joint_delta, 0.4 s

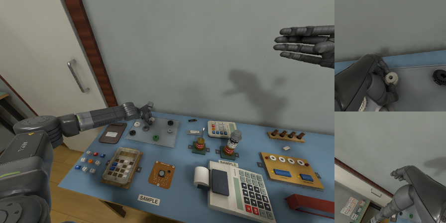R joints 67 42 -18 106 -79 59 -103, 461 -113 505, -19 98 -3, 98 19 -1, 96, tips 15 -12 123, 21 106 124, 4 106 125, -13 107 122, -28 104 102. L joints 67 59 -83 87 46 -40 83, 592 336 7, 18 -35 -92, -89 -46 0, 17, tips 17 -24 106, 17 -69 108, 6 -44 67, -10 -41 60, -22 -40 54. Torso joints 269. Camera 103 32 568, 70 28 -65, 36 -93 -2

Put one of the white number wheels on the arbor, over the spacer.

R500500500500500500500500 L526510516561509439507485t501488496i501512495m500500499r499499499l500499499
